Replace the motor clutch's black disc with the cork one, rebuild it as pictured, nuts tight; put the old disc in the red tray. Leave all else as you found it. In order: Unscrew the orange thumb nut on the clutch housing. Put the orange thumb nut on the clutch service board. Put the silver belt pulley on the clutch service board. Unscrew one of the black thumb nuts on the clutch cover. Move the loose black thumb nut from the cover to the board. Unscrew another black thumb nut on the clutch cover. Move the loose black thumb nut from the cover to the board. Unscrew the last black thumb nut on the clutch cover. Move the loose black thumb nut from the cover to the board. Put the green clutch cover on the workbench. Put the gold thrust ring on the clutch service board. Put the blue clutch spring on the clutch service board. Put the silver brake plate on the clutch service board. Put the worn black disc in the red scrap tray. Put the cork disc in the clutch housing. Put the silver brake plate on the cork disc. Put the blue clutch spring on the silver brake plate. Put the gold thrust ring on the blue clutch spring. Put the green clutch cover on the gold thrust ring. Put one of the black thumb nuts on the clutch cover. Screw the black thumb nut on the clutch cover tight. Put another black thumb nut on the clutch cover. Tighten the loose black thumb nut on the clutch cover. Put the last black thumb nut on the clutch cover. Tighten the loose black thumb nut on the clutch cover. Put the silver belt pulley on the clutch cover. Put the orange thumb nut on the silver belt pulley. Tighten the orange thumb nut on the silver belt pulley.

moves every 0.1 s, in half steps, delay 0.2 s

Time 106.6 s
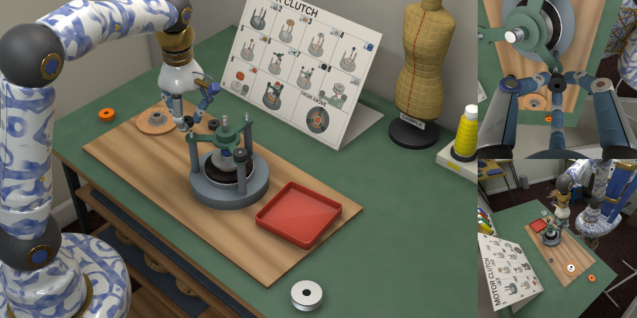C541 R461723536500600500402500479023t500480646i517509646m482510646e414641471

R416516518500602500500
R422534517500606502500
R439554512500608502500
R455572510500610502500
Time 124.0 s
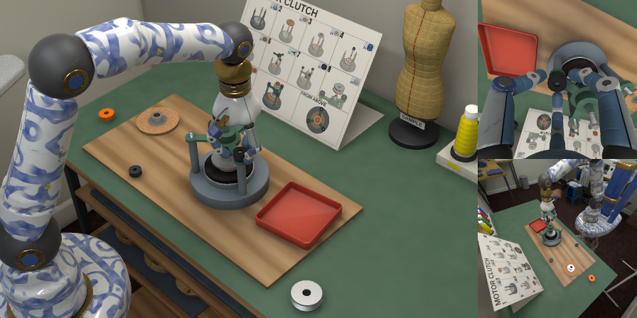C541 R491730516500600500462500592038t500473647i524513647m477514647e429644469

R500498500500606500500
R500500500500608502500
R498500500500608502500
R500500500500608500500
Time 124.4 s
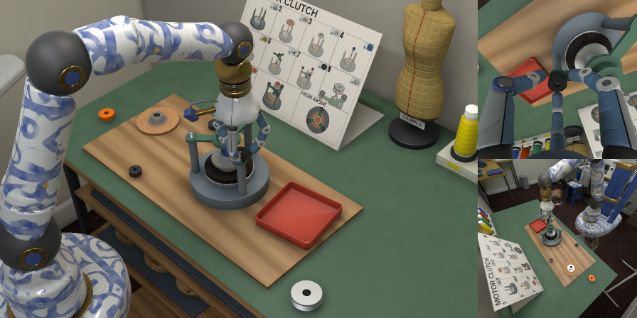C541 R491730516500600500542500591038t500473647i524513647m477514647e428644471

R500500500500608500500
R500500500500606500500
R500500500500606500500
R500498500500608500500e500500502
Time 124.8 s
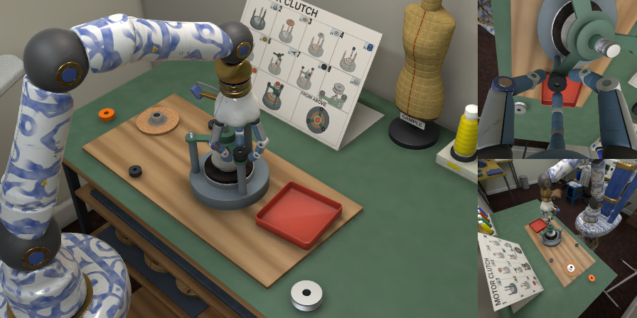C541 R491730516500600500595500530038t500473647i524513647m477514647e427644472

R500498500500608500500
R500500498500608500500
R498500500500608500500
R500500500500608500500
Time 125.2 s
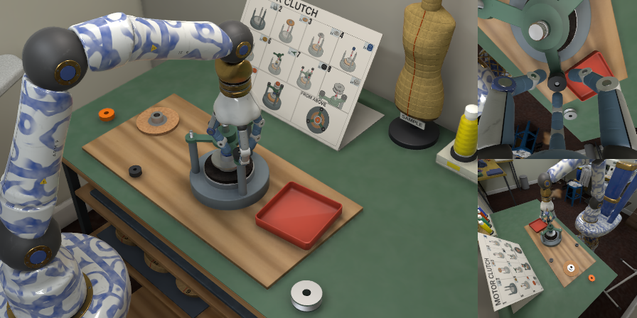C541 R491730516500600500587500450038t500473647i524513647m477514647e426644473

R500500500500606500500
R500500500500606500500
R500500500500608500500
R500500500500608500500t500503500i496498500m503498500
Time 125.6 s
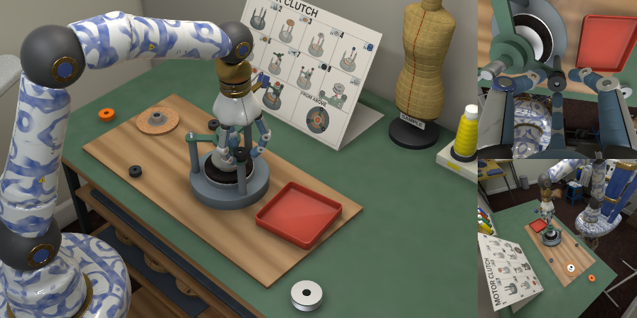C541 R491730516500600500523500403038t500473647i524513647m477514647e425644475

R500500500500608500500t500506500i494497500m505497500
R500498502500600500500
R500498502500562500500t500506500i494497499m505497500
Rt500506500i494497499m505497500
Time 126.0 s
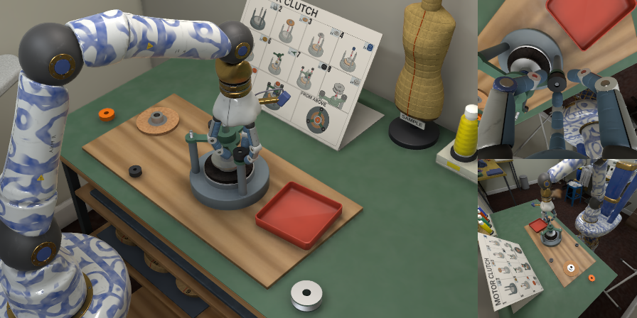C541 R491730516500600500437500423029t500478647i519511647m480511647e424644477

Rt500501499i497499499m501499499
Rt500504498i493497497m506497497
Rt500508496i488494494m510494494
R500500500500500500500t500511495i485492492m513492493
R500500500500492500500
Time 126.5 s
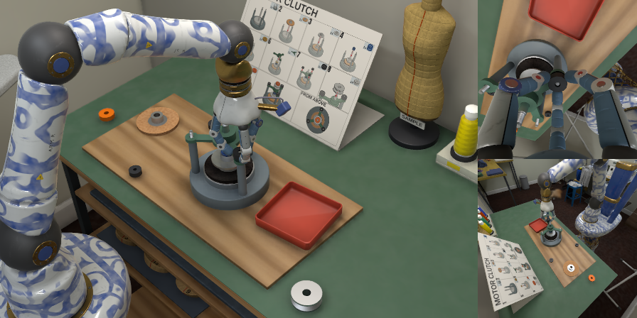C541 R491730516500600500430500429025t500480647i518510647m482510647e424644477

R500498500500454500500t500508496i488494494m511494495
R498498500500414500500t500506497i491495495m509495496
R498498500500396500500t500507497i490494495m510495496
R500498500500392500500t500509497i489493495m511494495
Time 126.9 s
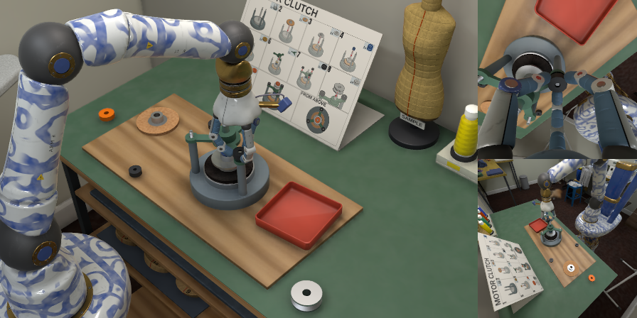C541 R491730516500600500458500409024t500480646i517510647m482510646e424644476

R500498500500392500500t500510496i487493494m512494495
R500498498500392500500m512493494
R500498498502392500500
R500498500502392500500
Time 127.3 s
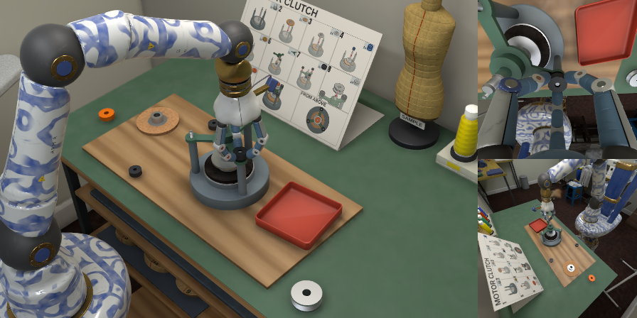C541 R491730516500600499539499408024t500480646i518510647m482510646e425644475

R500498500500390500500
R500498500500390500500
R500498500500392500500
R500498500500392500500
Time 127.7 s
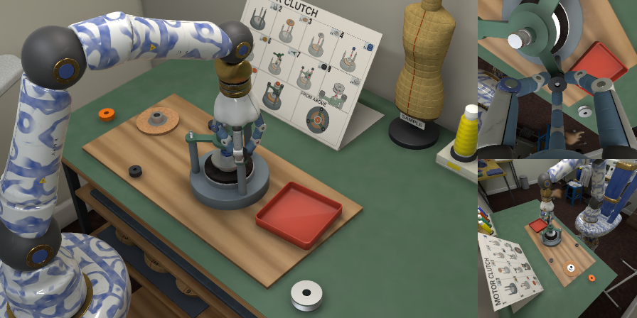C541 R491730516500600500594500467024t500480646i517510647m482510646e426644473

R500498500500392500500
R500498500500392500500
R500498500500392500500
R500498500500392500500
